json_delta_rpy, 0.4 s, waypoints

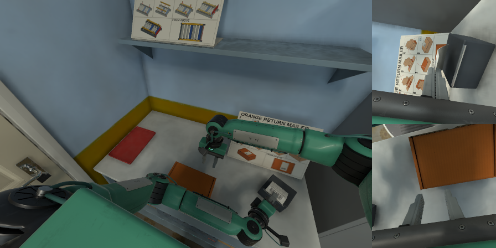R 511 86 202, -14 0 -99, 3 100 0, 38. L 511 -213 131, 88 -46 -14, -12 7 -99, 0. Base. Camera 133 34 766, 68 31 -66, 41 -91 0

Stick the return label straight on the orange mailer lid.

{"right": {"position": {"x": 0.1, "y": 0.2, "z": -0.3}, "rotation": {"roll": -0.1, "pitch": 0.0, "yaw": 0.0}}, "left": {"position": {"x": -29.5, "y": 92.1, "z": 21.5}, "rotation": {"roll": -0.1, "pitch": 0.2, "yaw": 6.2}}}
